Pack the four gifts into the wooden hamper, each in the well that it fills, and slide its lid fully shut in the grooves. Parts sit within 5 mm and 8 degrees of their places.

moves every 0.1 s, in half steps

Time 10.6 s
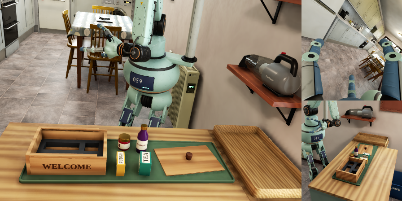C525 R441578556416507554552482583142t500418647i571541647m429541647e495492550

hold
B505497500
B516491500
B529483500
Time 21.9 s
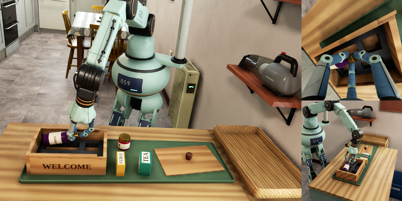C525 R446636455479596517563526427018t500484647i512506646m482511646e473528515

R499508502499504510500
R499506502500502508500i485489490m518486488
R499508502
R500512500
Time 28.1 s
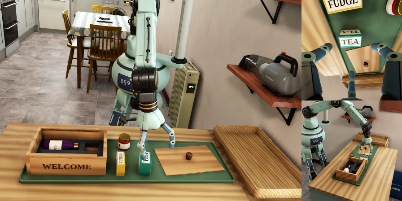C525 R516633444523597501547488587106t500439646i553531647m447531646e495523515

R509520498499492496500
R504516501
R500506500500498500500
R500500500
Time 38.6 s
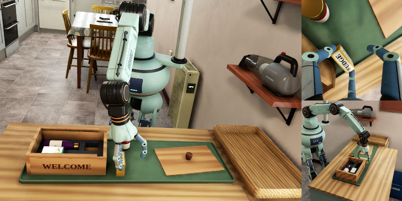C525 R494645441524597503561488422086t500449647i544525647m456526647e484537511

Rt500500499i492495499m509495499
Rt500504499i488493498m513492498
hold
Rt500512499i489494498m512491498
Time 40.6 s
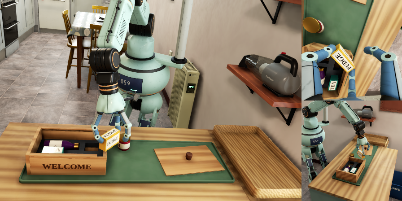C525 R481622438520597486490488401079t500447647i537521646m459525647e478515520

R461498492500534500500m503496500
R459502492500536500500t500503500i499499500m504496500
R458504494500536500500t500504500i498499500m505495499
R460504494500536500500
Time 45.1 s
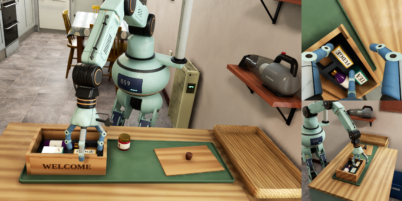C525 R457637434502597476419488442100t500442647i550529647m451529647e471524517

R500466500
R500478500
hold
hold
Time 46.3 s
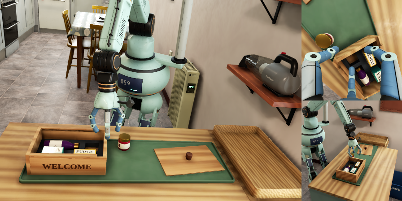C525 R475630459509598483424496435067t500457647i536521646m464520646e477505526

R558498584509490492500t500500499i501501500m499501500
R551510574509490492500t500498500
R545520559508492494500i503501501
R530526534
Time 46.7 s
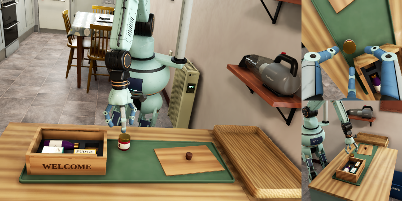C525 R486633474514598488428502430072t500456646i538522647m462522647e480499530

R514524510502498499500
R504516501
R501506498
hold
hold
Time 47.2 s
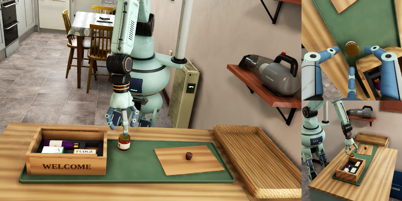C525 R487635474515598489429503430072t500456646i539522647m462522647e481501528

hold
R502518499t500512500i489494500m510494500
R507534496499500498500
R508538494t500512500i489494500m510494500
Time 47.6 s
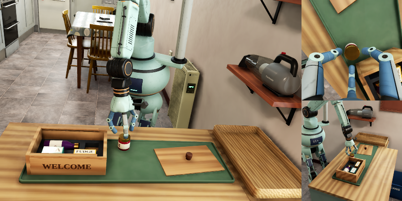C525 R488640473516598489429504430053t500466646i530517647m469518647e481504526

R507536496t500501500i498499499m502499499
R505530497t500504499i494496498m506496498
R502524499t500504500i496497500m504497500
R501512498t500504500i496498500m503498500
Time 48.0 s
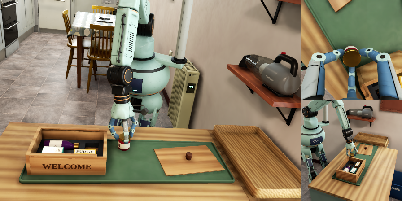C525 R489646473516598489429504430043t500471646i526515646m474515646e481509523

Rt500499501i500501501m499501501
Rt500503499i495497498m505498498
Rt500507497i490494496m510495496
Rt500510496i487492494m513493495
hold
R500496500i488493495
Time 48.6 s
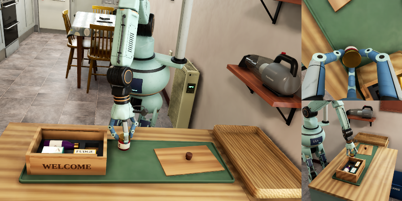C525 R489646473516598489429503430040t500472646i525514646m476514645e481510522

R500478500m511494496
R498454499
R489432495
R477418487
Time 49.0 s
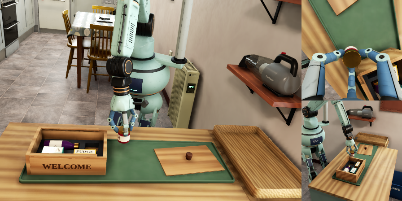C525 R487635472516598488429503430040t500472646i524514646m475514645e481503527

R459420477
R441430468500502500500
R425448459
R418468455
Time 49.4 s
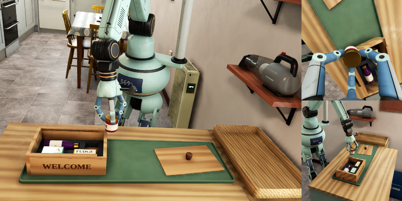C525 R476622466516598488428503430040t500472646i524514646m475514645e476498532

R419500457
R428530462502502501500
R454554474
R479562487
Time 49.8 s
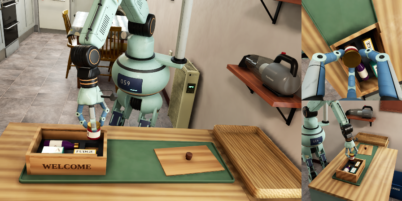C525 R460629458516598490428504431040t500472646i524514646m475514645e468508526

R495548496498500501500
R498530499
R499514502
R500506500
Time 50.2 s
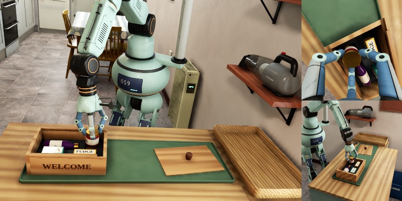C525 R460635458516598489428503431040t500472646i524514646m475514645e467512524

hold
hold
hold
R500504500502500501500
R498510499
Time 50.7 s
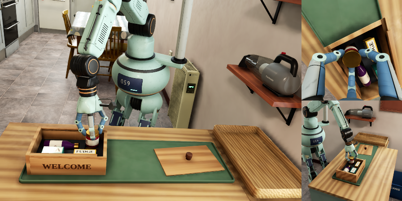C525 R460636457515598489428504431040t500472646i524514646m475514645e467513523

R498514499
R500514500
R500522500
R500528500
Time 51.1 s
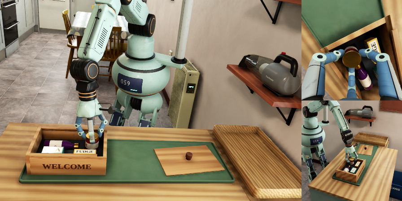C525 R460640457515598490428504431040t500472646i524514646m475514645e467516522

R499526502
R499520502
R500512500
hold
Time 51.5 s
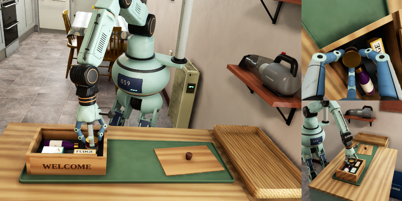C525 R460644457515598489428504431040t500472646i524514646m475514645e467519521

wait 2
R500500500t500504499i494496498m505497499
R500502500t500501500i499500500m501500500
Rt500498500i502501500m498501500
R498502501t500496500i504502500m497502500
Rt500493500i506503500m494503500
R496500501t500493500i506504500m494503500
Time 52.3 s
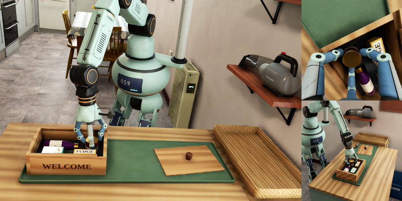C525 R459644458515598489428504431049t500467646i528516646m472516646e466519521

Ri504503501m496503501
R500498500t500498501
R500486500
R500472500
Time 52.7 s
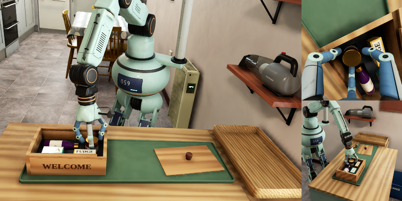C525 R459643458515598489428504431059t500463647i532519647m468519647e466518521

R500462500
R500460500
R500466500502500501500
R500478500
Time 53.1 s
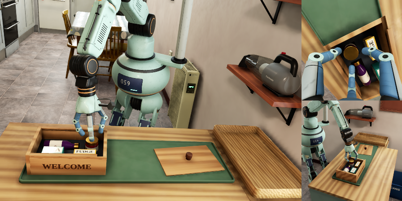C525 R459635458515598490428504431058t500463647i532519647m468519647e467513524

R501490498
hold
hold
R524498503t500503499i497498499m503498499
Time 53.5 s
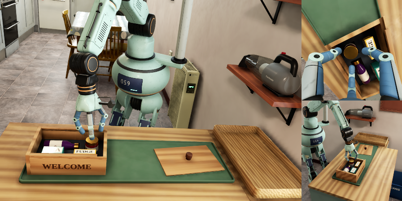C525 R459633457515598490428504431058t500463647i532519647m468519647e467512524

R553498505498500501500t500507498i492495498m508495498
R579500507495500503500t500503499i497498499m503498499
R593500509494498505500t500506499i493496498m507496498
R602502509496498505500t500499501i502501501m498501501
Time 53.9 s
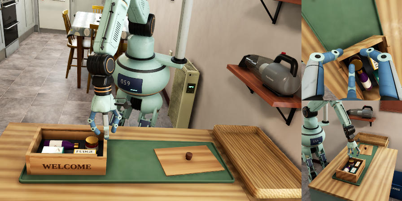C525 R474633459513598487428500430047t500468646i527516645m473516645e476508524

R606502509494498505500
R606504509494498505500t500497501
R607504511494498505500
R607504511495500503500
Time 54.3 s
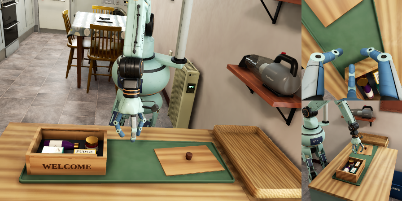C525 R495634460509598484429496430050t500467646i529517646m472516646e489505525

R608504509495500503500
R608504509494498505500
R605504510494498505500
R607504511494498505500
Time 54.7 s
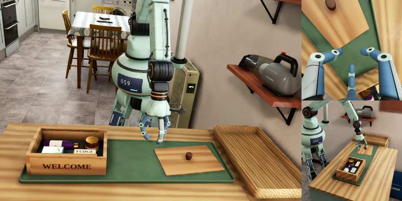C525 R521635463506598480430489429051t500466646i529517646m471517646e503505526

R605504510495498503500
R603506510495498503500
R598508508494500505500
R587518509
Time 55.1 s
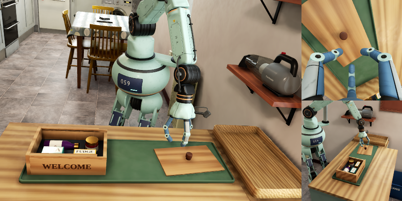C525 R543636464502597476431484429051t500466646i529517646m471517646e517508527

R571524507498500501500
R543526504498498501500
R518524501
R504516501
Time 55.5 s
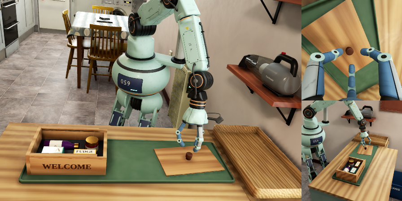C525 R554641465501597474432482429051t500466646i529517646m471517646e524514527

hold
hold
hold
hold
R499516498t500505500i496498500m504498500
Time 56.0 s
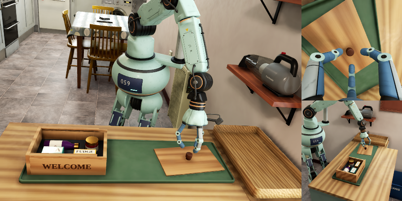C525 R554642465501597474432482429051t500466646i529517646m471517646e524514527

R499530496
R499534498498502499500t500505500i496498500m504498500
R499532498t500505500i496498500m504498500
R500526500t500505500i496498500m504498500
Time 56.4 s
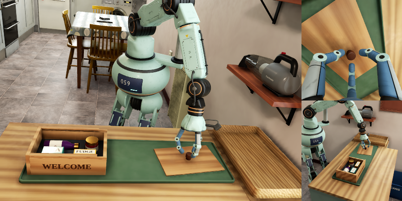C525 R553649464501596474431482430041t500472646i525514646m476514646e525519524

R500520500t500505500i496498500m504497500
R500510500t500505500i496498500m504497500
Rt500505500i496498500m504497500
Rt500505500i496498500m504498500
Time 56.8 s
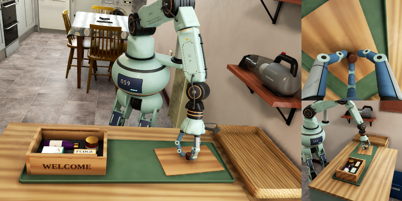C525 R554652464501596474431482430029t500479646i520512646m480511646e526521523

Rt500505500i496497500m504498500
Rt500502500i496497500m504498500
Rt500499500i496497500m500499500
Rt500509496i489493494m512493494
Rt500520489i477487485m523487485
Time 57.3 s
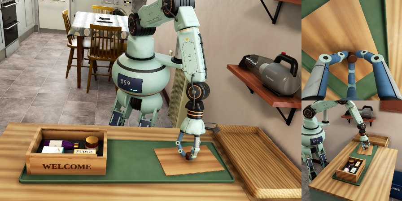C525 R553652464501596474431482430021t500482646i516509646m483509646e526521523

R500498500t500521489m524487485
R492478498t500519490m522487486
R480458496t500518491m522487486
R454448493499504498500m523487485
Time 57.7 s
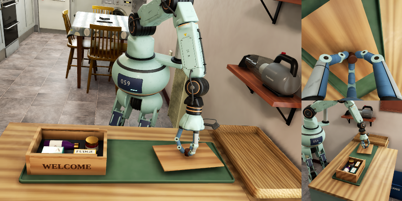C525 R550646464501596473431482430020t500483646i515509646m484509646e524517524

R431446488499506496500t500520490i477487485m525486484
R415450483499506496500t500522488i475485483m528484481
R405456482499508496500t500525486i472484480m530483478
R401460481497510495500i472484479
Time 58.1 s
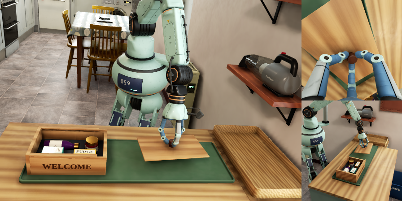C525 R531636461504596472427484434019t500484646i515509645m484509646e511507526

R399464480497508497500m530482477
R401466481499508498500i472483479
R403468482499508496500
R411474484499508496500
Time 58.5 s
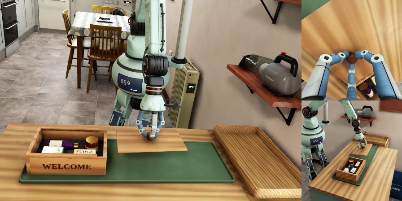C525 R510629457505595470422486439019t500484646i515509645m484509646e498501528

R422480487499506498500
R447492490
R470504495
R486506498
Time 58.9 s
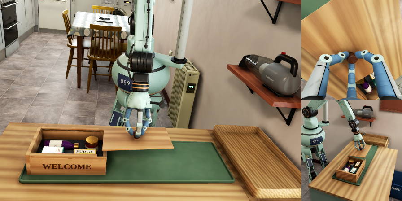C525 R500628455506595470421486441019t500484646i515509645m484509646e491500528

R494502498
R498500499500502500500
hold
hold
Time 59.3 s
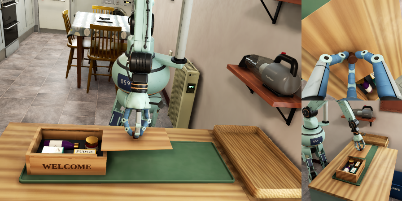C525 R499628455505595470420486441019t500484646i515509645m484509646e491501528

R502508501504498501500
R502514501508496500500
R501512502508496500500
R500508506506498500500
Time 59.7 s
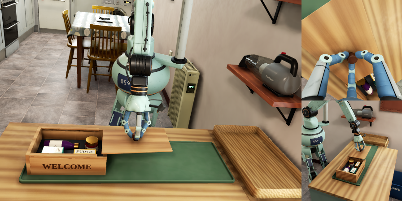C525 R500630455506597474422488439019t500484646i515509645m484509646e491503526

R500506506504500501500
R499508504504500501500
R499512502508498500500
R498516499508498500500
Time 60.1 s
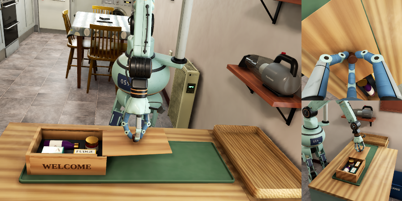C525 R500633456505598480422491438019t500484646i515509645m484509646e491505525

R491510495504500501500
R481504494
R475500495
R473500494499500502500
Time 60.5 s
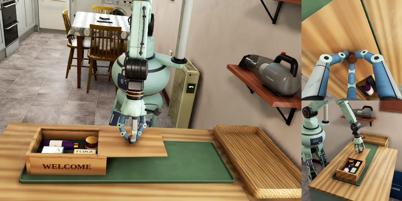C525 R495634455505598481422491438019t500483646i515509645m484509645e490507524

R476500495
R482502497
R488500497
R494500498t499525485i472485480
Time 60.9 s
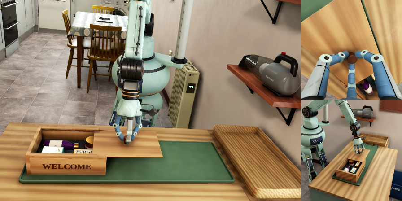C525 R492634454504598481422491438019t500483646i515509645m484509645e488507523

hold
hold
hold
R480500496501500502500
R461502492500500506500
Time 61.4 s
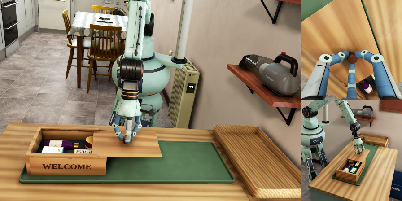C525 R491634454503598481423490438019t500483646i515509645m484509645e487508523

R443502489498500506500
R433502488499500504500
R424502488499500504500
R422500489
